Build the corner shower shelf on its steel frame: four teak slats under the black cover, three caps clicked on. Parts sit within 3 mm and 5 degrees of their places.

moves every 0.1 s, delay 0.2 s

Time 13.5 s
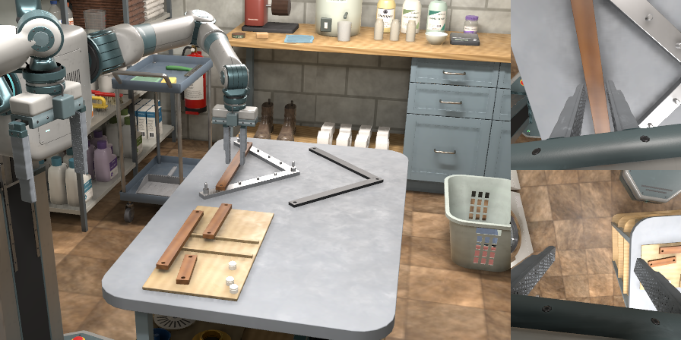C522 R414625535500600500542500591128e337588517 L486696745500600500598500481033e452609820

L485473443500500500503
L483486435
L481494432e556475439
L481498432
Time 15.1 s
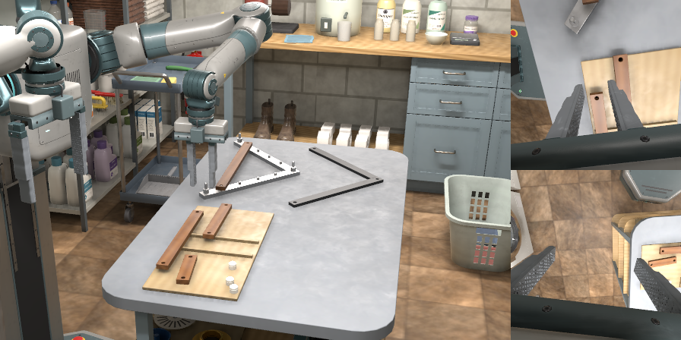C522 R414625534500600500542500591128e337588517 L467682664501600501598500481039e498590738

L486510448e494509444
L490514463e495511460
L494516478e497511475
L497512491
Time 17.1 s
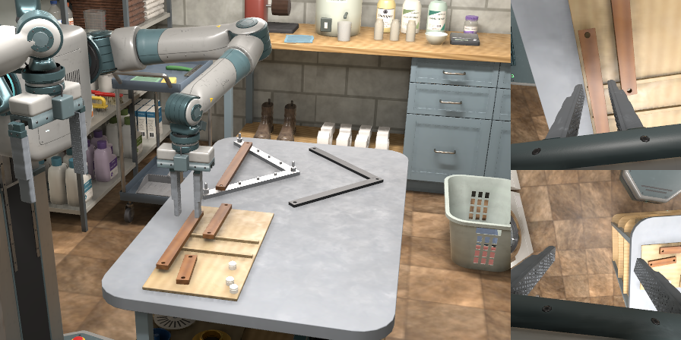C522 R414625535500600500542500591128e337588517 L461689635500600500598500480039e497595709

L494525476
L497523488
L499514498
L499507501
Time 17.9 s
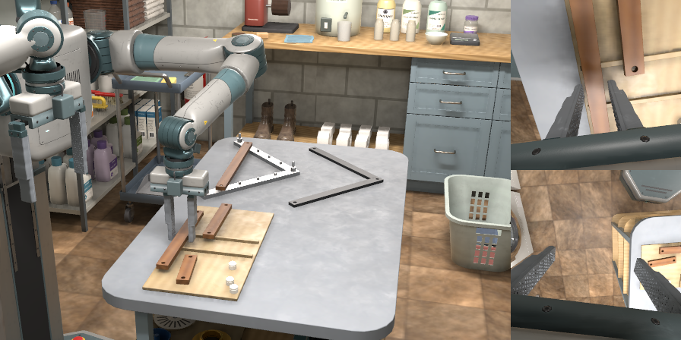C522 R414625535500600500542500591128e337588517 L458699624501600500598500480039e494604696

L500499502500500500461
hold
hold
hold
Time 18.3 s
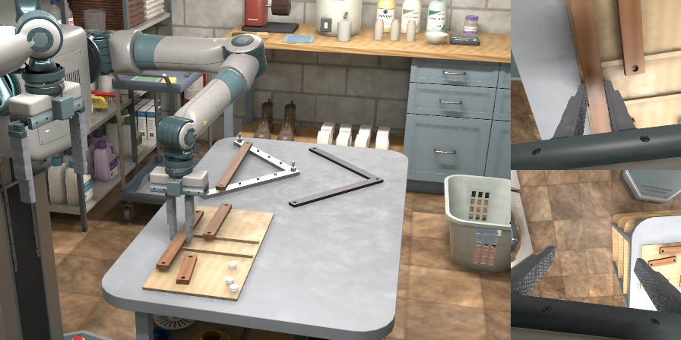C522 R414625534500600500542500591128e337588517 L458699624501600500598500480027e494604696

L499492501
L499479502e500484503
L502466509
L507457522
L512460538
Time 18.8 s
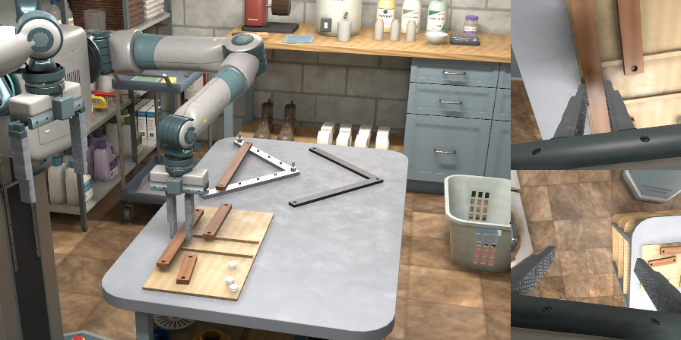C522 R414625534500600500542500591128e337588517 L458697624500600500598500480027e494602696

L517469552
L520482562e512487564
L522492566e510493568
L522497567e507497570
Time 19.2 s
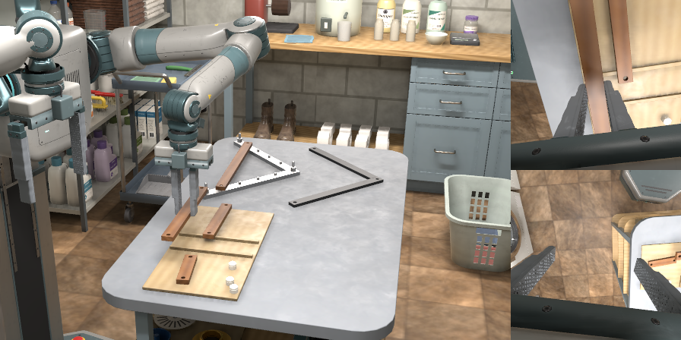C522 R414625534500600500542500591128e337588517 L461684634501600500598499480027e496593708

L521499566e503499570
L521499566
L521499566
L522499567500499500500
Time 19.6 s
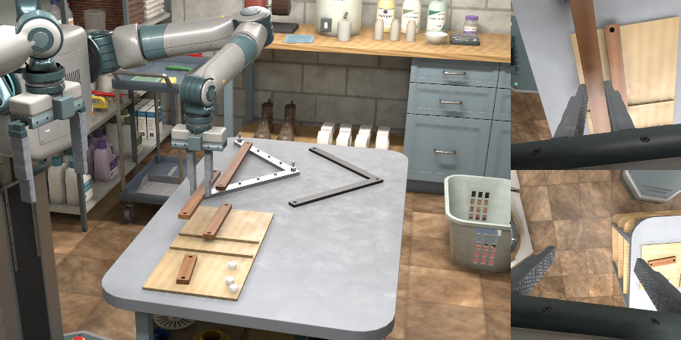C522 R414625534500600500542500591128e337588517 L468682655501600500598499480027e498591732

L522499567
L522499567e481506576
L521499567501500500500e477506572
L522499566e473507569
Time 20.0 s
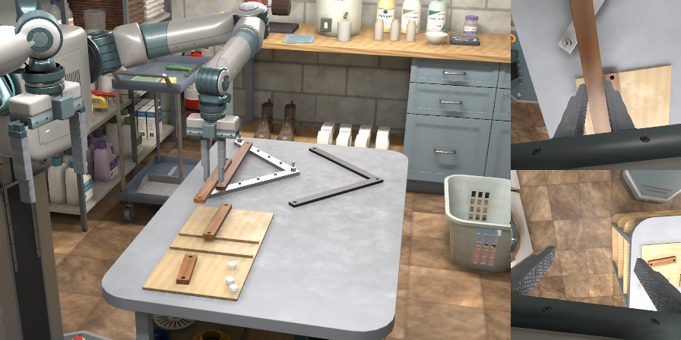C522 R414625534500600500542500591128e337588517 L475682677500600499598499480027e495593757

L521500566e468507569
L522500566
L522499566
L522499566
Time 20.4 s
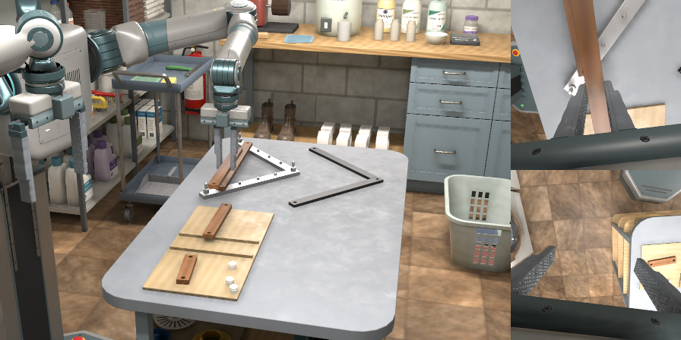C522 R414625535500600500542500591128e337588517 L483682699500600500598500480027e486595782

L521500566
L521504566
L521510564501499500500e459515543
L518519555
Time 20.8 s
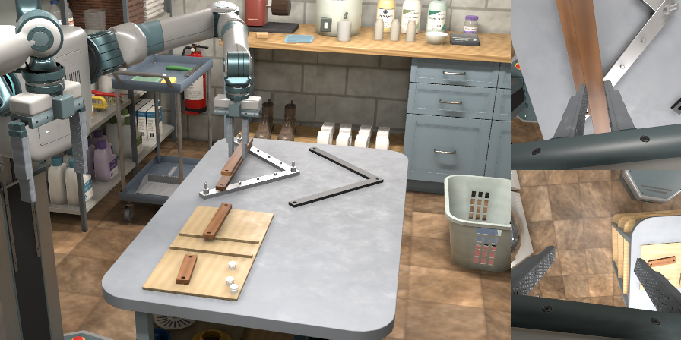C522 R414625535500600500542500591128e337589517 L490682721500600500598500480027e471600803

L513528542
L508532526
L504529513
L501520504
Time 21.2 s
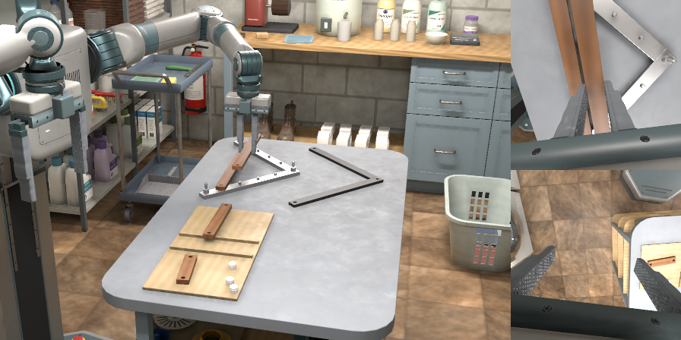C522 R414625535500600500542500591128e337588517 L496689741499600500598501481027e458607816

hold
hold
hold
hold
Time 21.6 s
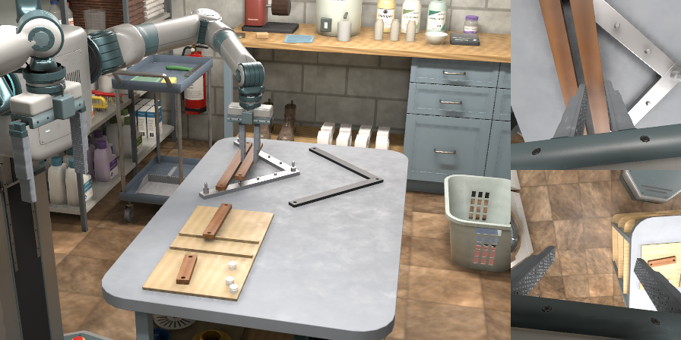C522 R414625535500600500542500591128e337588517 L497696743500600501598500481027e458608816

L499499501
hold
L499501500
L499502500
L499504500
L499506500
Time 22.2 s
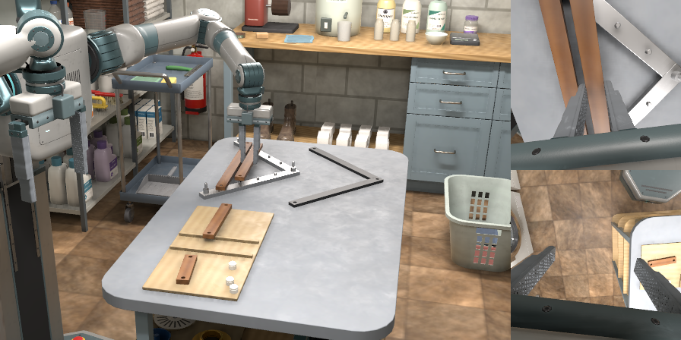C522 R414625535500600500542500591128e337588517 L497696743500600500598500481027e458608816

L499507500
L499507500
L499506500
L499504501
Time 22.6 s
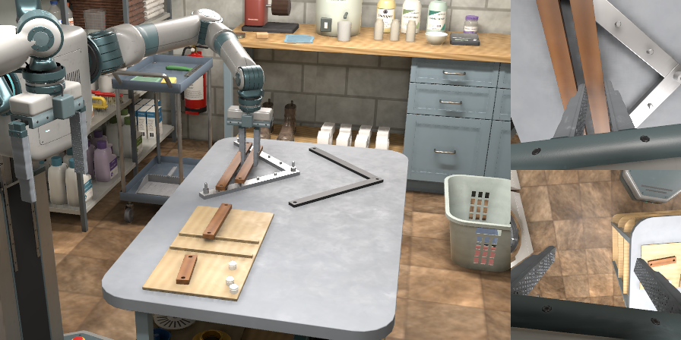C522 R414625535500600500542500591128e337588517 L497698743500600501598500481027e459608816

L499502501
hold
hold
L499500501500500500510
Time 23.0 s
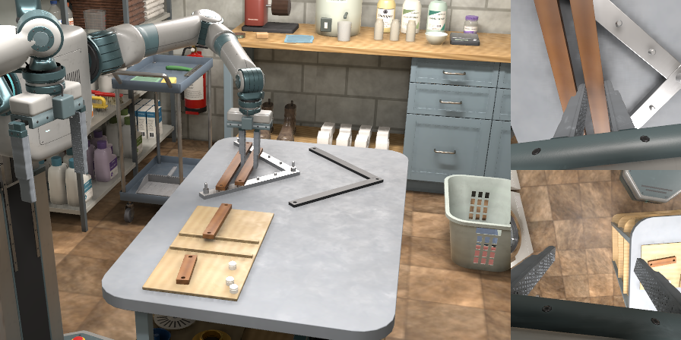C522 R414625535500600500542500591128e337588517 L497700743500600500598500481027e459608815

L499500501500500500506
L499500500
hold
L499492500
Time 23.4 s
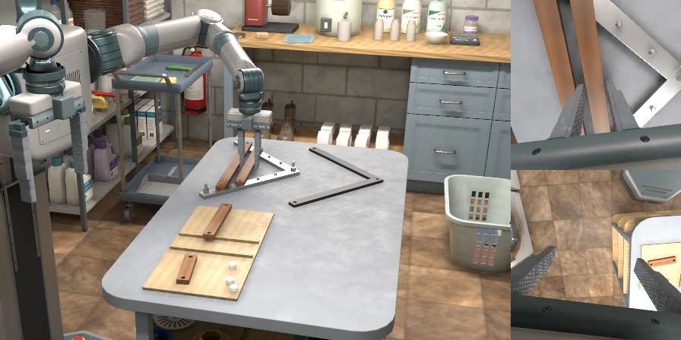C522 R414625535500600500542500591128e337588517 L497700743500600500598500481033e459609816

L499480500
L498466494
L495455482
L492456466500501500503
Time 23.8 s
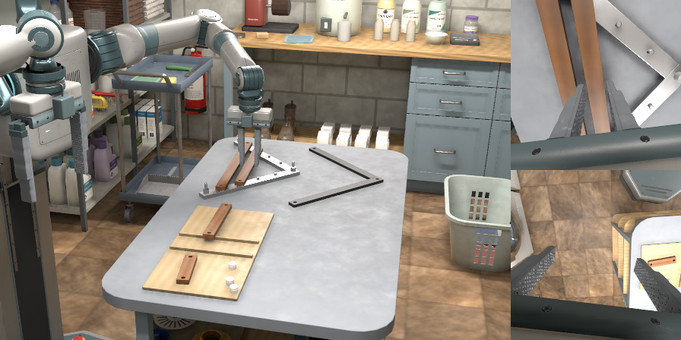C522 R414625535500600500542500591128e337588517 L497697743500600500598500481033e458608816

L489465451e533477469
L487479441
L486489436
L485495434
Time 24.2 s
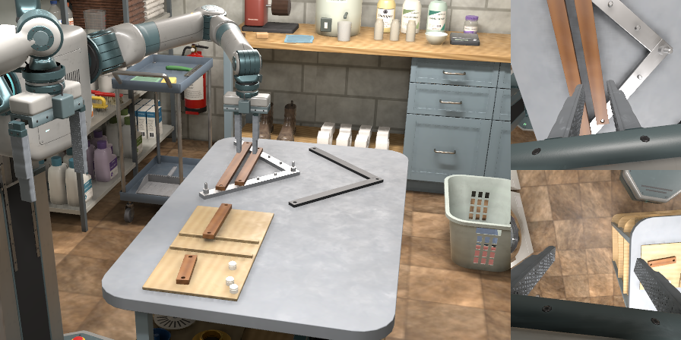C522 R414625535500600500542500591128e337588517 L495684732501600500598499480036e463604812

L484498434e543484440
L484499434e540485437
L485499434e537487433
L485499434499501500503e533490431
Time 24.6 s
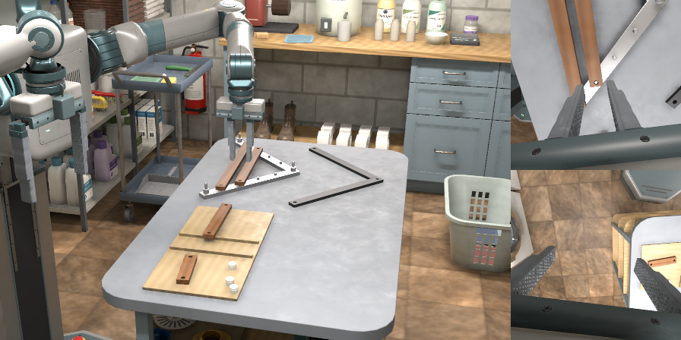C522 R414625535500600500542500591128e337588517 L491682710500600501598500480036e478597794

L485500434e529492430
L485500434
L485499434
L485500434
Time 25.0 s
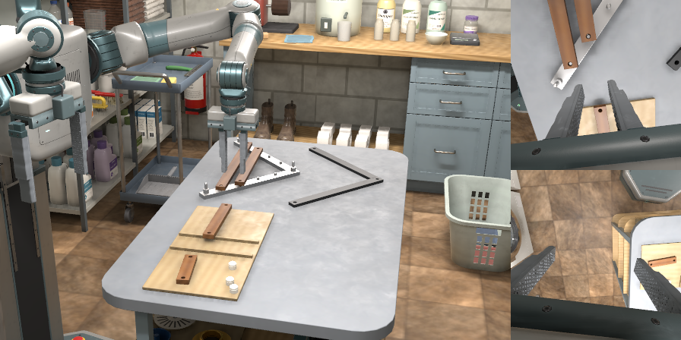C522 R414625534500600500542500591128e337588517 L486682688500600501598500479039e490593772

L485503435e513501429
L486507440e509504434
L488512448e505506441
L491517462
